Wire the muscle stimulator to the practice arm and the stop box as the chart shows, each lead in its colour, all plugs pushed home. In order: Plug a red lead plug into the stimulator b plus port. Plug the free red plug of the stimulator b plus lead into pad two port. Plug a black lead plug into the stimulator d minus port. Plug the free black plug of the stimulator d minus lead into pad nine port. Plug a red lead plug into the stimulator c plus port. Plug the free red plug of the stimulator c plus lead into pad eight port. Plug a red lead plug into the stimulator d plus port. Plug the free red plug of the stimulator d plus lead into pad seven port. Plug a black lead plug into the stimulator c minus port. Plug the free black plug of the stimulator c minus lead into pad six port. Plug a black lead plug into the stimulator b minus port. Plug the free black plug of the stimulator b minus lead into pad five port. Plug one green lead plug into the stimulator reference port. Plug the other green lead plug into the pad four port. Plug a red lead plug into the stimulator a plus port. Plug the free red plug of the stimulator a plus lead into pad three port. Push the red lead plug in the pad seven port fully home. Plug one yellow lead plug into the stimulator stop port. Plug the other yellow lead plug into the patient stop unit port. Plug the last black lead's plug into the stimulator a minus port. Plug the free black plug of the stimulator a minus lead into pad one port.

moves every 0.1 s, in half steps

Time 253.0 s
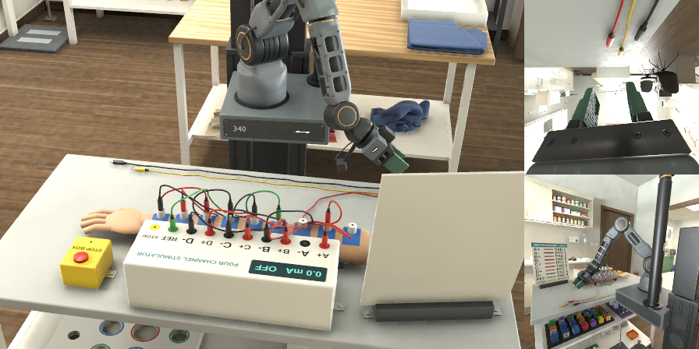C533 R585736616578562489504512599044e524634661

R528550497517520479500
R522544496513516483500
R516534497508510490500
R510528498503504495500
R504516499
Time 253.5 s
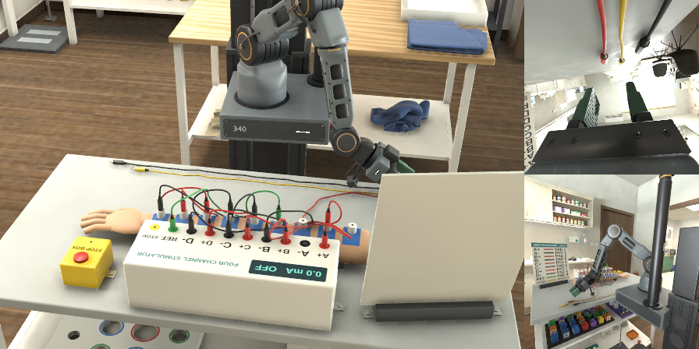C533 R590747616584553486517500599044e531644653

hold
R500500500
hold
hold
R504514497500512500474
R507526495500524500500
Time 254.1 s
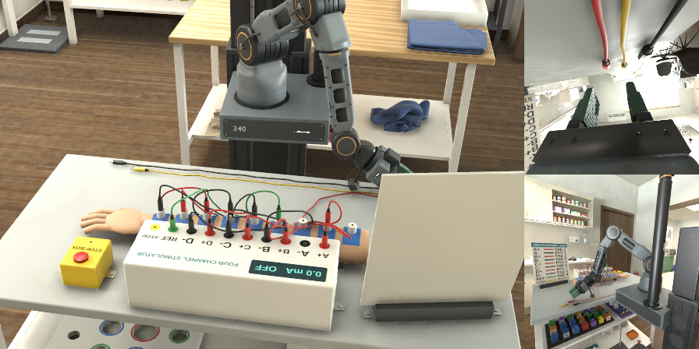C533 R591750615583553481523500597044e532645653

R508536497500526500500
R504538497500522500500
R500532498500514500500
R498524498
R500512500
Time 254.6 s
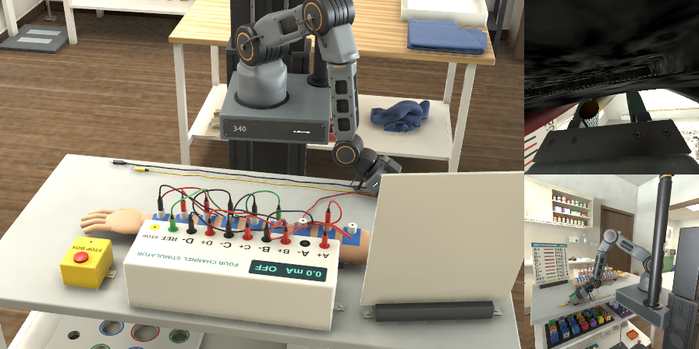C533 R592758615580552470536499593038e537651651

R500506500
R500506498498500502467
hold
hold
R497506496
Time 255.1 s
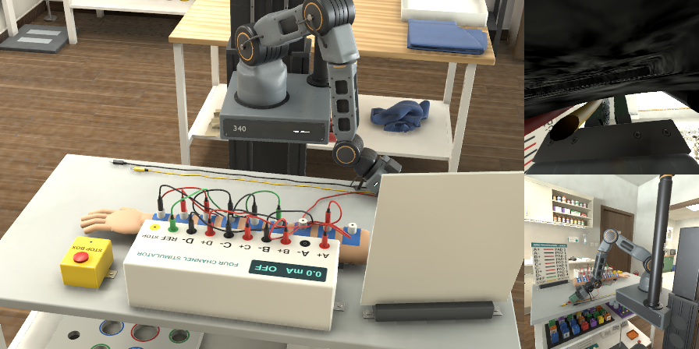C533 R592758615580552470535500594011e537651652

hold
hold
hold
R489484498499500504500
R480462500497496507500
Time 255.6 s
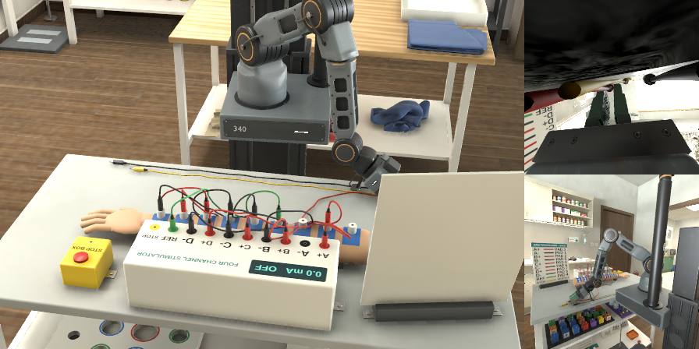C533 R591757615579553470536500593010e536650652

R474446505493488516500
R472442505490482524500
R472442501489478528500
R467444500489476528500
R463446496487476529500
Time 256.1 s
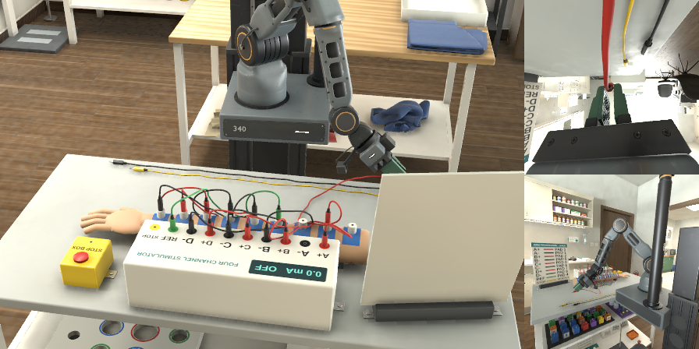C533 R582740615570568477516516597010e527634661

R462448492487476529500
R459450489487478529500
R455452486487478529500
R454454482487478529500
R451458478487476529500
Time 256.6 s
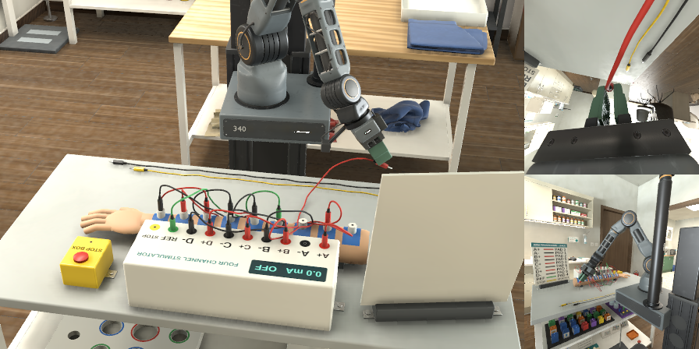C533 R571727612554582481489530595010e518624671

R449462476487478531500
R448466473487478531500
R448466469487478529500
R445470467487478529500
R445472467487478531500
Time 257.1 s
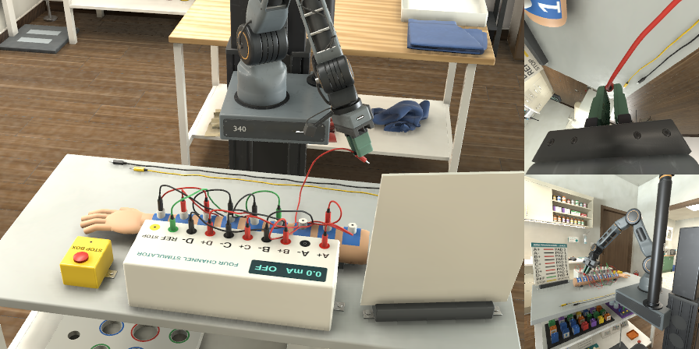C533 R556718604535591479461534585010e512621676

R447476465487478531500
R446478461487478529500
R448480456487476529500
R449484454487476531500
R449488450487478531500
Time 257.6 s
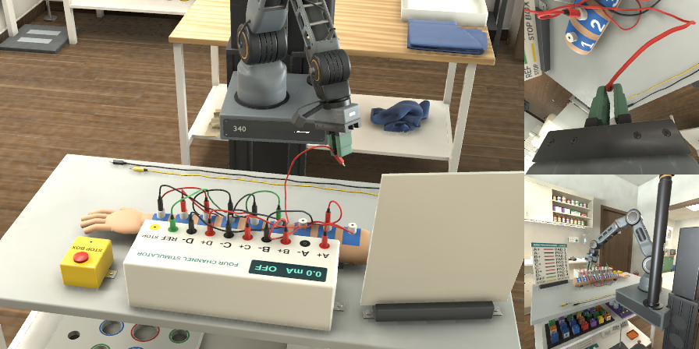C533 R542713593514595473435529570010e510621675

R451494450487478529500
R454498447487478529500
R456502447487478529500
R458506445487478529500
R458512445487478529500
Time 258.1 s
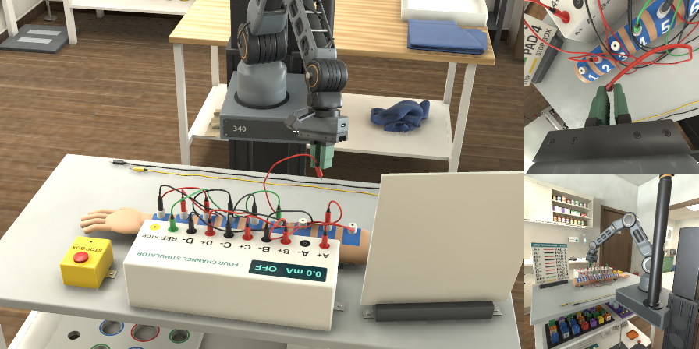C533 R529713578495592462416517552010e510624668

R460518448487478529500
R465530451485478529500
R472538456486478527500
R480546469491484520500
R488548480494492511500
